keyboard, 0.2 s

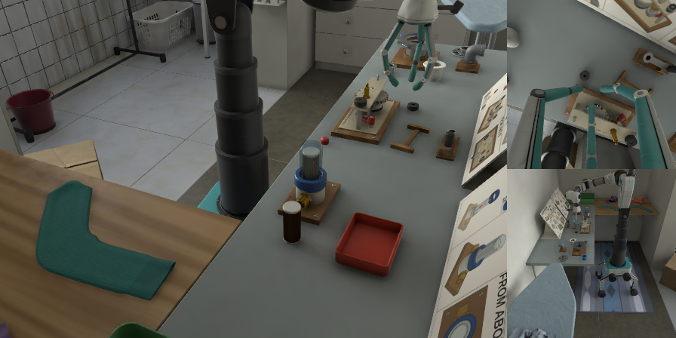R 340 472 1037, -1 100 0, -54 0 -84, 39, tips 0 -26 200, 23 13 200, -23 13 199. Base. Camera 1377, -3 56 83, 100 5 0

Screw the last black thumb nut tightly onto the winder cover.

> d11 f11 w8 q11 x1
